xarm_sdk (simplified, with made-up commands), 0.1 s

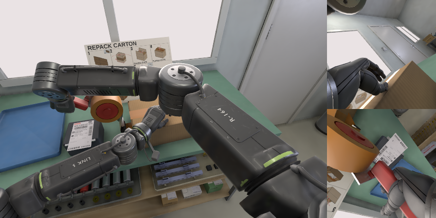R 665 61 1015, 95 -12 -28, -23 34 -91, 6, tips -13 8 100, 19 27 70, 4 26 68, -7 22 66, -16 25 65. L 495 -227 941, 40 -69 -61, -31 53 -79, 10, tips 13 -30 103, 18 -52 105, 3 -53 105, -11 -53 102, -23 -55 92. Base. Head -26 41. Camera 127 -35 1349, 68 -32 -66, -43 -90 0
right.set_servo_cartesian([664.7, 60.7, 1014.5, -107.3, 17.3, -102.3])
right.set_gripper_position(62)
right.move_thumb(-13.1, 7.7, 100.1)
right.move_index(18.7, 26.8, 69.8)
right.move_middle(4.4, 25.6, 68.1)
right.move_ring(-6.6, 21.5, 65.8)
right.move_little(-16.3, 25.0, 65.2)
left.set_servo_cartesian([495.4, -227.2, 941.2, -127.6, -0.1, -149.9])
left.set_gripper_position(108)
left.move_thumb(13.3, -29.8, 102.9)
left.move_index(17.5, -52.1, 105.0)
left.move_middle(2.9, -53.1, 105.0)
left.move_ring(-10.9, -53.4, 102.3)
left.move_little(-23.2, -54.9, 91.8)
base.move(0.0, 0.0, 0.0)
head.move(-25.5, 41.4)

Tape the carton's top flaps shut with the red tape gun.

right.set_servo_cartesian([668.6, 82.2, 1014.7, -107.6, 16.7, -102.3])
right.set_gripper_position(30)
right.move_thumb(-14.1, 10.1, 100.1)
right.move_index(19.3, 24.7, 63.3)
right.move_middle(4.5, 25.6, 61.8)
right.move_ring(-6.8, 22.0, 59.2)
right.move_little(-13.1, 24.9, 59.9)
left.set_servo_cartesian([498.7, -226.9, 932.5, -127.9, 0.1, -149.7])
left.set_gripper_position(461)
left.move_thumb(6.2, 4.1, 103.6)
left.move_index(17.6, -52.0, 105.3)
left.move_middle(2.9, -53.6, 104.7)
left.move_ring(-10.9, -53.3, 102.4)
left.move_little(-22.7, -54.7, 91.7)
